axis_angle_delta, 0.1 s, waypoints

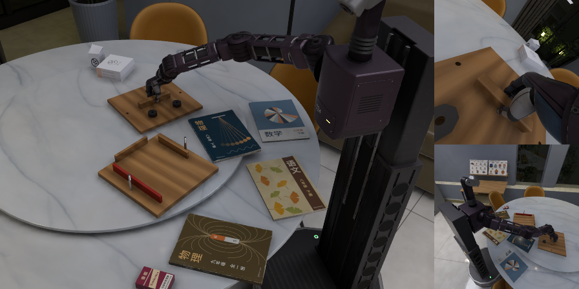R 536 -568 37, 3 3 -100, 50 -86 -1, 16, tips 13 24 104, 18 53 106, 3 52 105, -10 50 103, -23 48 92. Base. Camera 703 923 1020, -21 -74 -63, -96 26 2

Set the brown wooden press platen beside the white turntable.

position: -0.1 0.0 -0.5; gripper: 0.1; thumb: 0.1 3.7 -2.0; index: -0.1 -2.2 -0.9; middle: 0.1 -1.1 -0.5; ring: 0.1 -0.7 -0.3; little: 0.1 -0.2 -0.1
base: 0.0 -0.1 0.0
